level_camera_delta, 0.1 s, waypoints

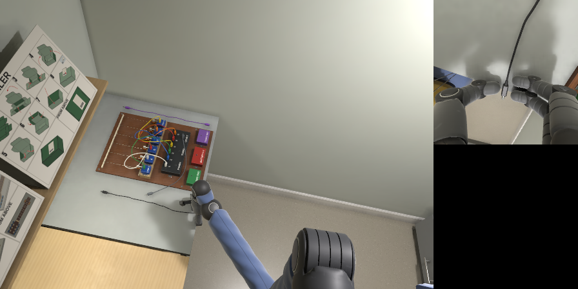R 92 1555 622, 0 100 -1, -13 1 99, 19, tips 0 -21 158, 15 20 160, -15 20 160. Base. Camera 1557, 10 83 55, 99 -12 0

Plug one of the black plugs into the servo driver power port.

R500500500500499500493t500505500i500495500m500495500 B500501500
